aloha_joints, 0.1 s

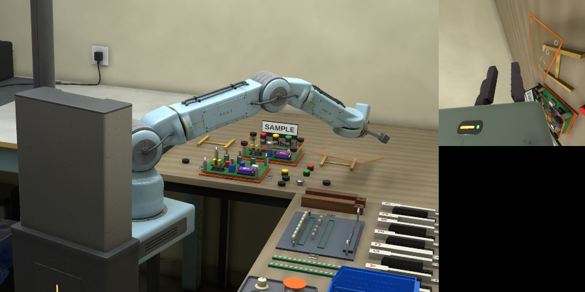R joints 29 70 3 49 -76 -31 -14, 856 -316 140, 93 5 -36, -36 -2 -93, 25. Torso joints 576. Base. Camera -1338 -1069 775, 82 48 -30, 52 -85 4
[0.507, 1.218, 0.060, 0.856, -1.329, -0.549, -0.245, 0.35, 0.576, 0.000, 0.000, 0.000]

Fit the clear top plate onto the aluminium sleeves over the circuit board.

[0.504, 1.217, 0.052, 0.851, -1.335, -0.552, -0.230, 0.35, 0.553, 0.000, 0.000, 0.000]
